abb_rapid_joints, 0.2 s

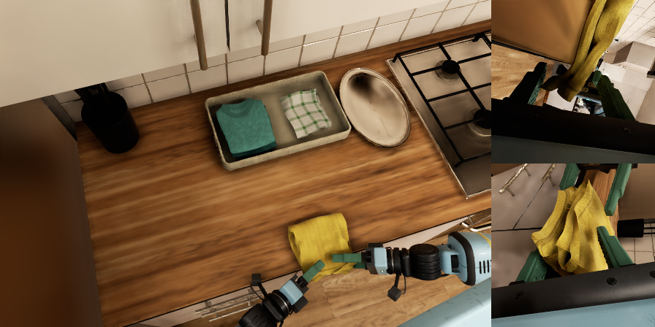R joints 108 48 -99 123 -141 15 128, 473 -13 914, 34 86 -37, 14 34 93, 63. L joints 83 57 -75 125 -115 12 -90, 470 61 914, 39 -89 -25, 10 -23 97, 70. Torso joints 375. Base. Camera 365 288 1944, 40 -13 -91, -29 -96 1
T_ROB_R: MoveAbsJ [107.9,48.1,-98.8,123.5,-141.4,14.7,128.1], vmax, fine, tool0;
T_ROB_R: g_MoveTo 63.0;
T_ROB_L: MoveAbsJ [83.4,56.9,-75.5,125.2,-114.9,12.2,-89.8], vmax, fine, tool0;
T_ROB_L: g_MoveTo 69.6;
Set_torso [374.8];
Set_base [0.0,0.0,0.0];

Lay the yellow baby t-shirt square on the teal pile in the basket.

T_ROB_R: MoveAbsJ [108.0,48.7,-98.6,123.8,-141.3,13.8,127.6], vmax, fine, tool0;
T_ROB_R: g_MoveTo 60.0;
T_ROB_L: MoveAbsJ [82.6,57.2,-74.3,125.8,-115.9,12.5,-88.7], vmax, fine, tool0;
T_ROB_L: g_MoveTo 66.7;
